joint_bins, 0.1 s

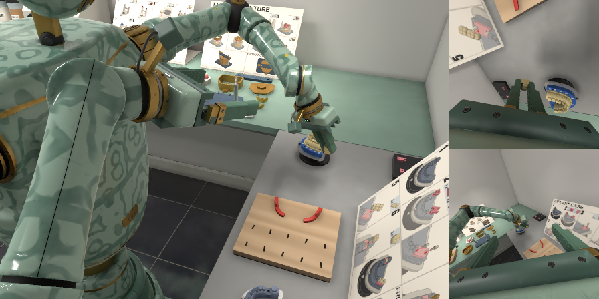R joints 84 38 -44 141 -132 74 24, 370 -1 1287, 43 85 -29, 88 -47 -7, 110. L joints 113 66 -122 111 81 -69 -46, 526 373 979, 47 11 -88, -77 53 -34, 15. Torso joints 345. Base. Camera 548 -469 1533, -29 76 -58, 94 35 0

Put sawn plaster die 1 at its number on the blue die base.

128 128 128 128 128 128 128 255 130 128 129 113 152 122 83 0 128 128 128 128
